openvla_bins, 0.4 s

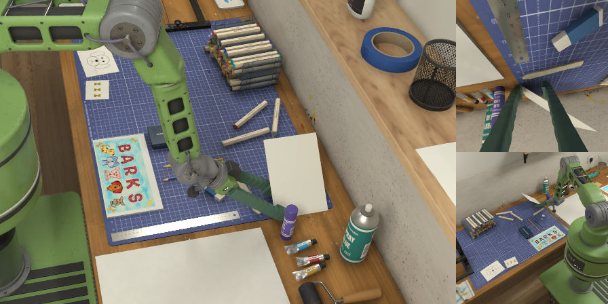R 125 129 1691, 68 33 65, -26 -73 63, 59. Camera 1306, 8 -70 -71

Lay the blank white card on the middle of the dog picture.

130 136 120 130 128 129 43
